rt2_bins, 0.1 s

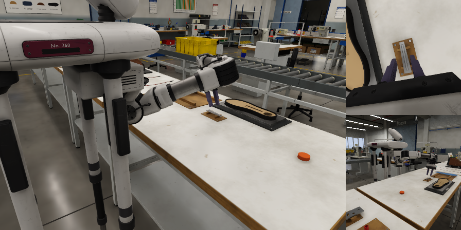R 703 11 917, -1 -44 -90, -100 4 -1, 34. Base. Camera -129 -740 1320, 56 73 -39, 80 -60 2

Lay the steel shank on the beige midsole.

0 128 126 124 128 128 128 175 128 128 128
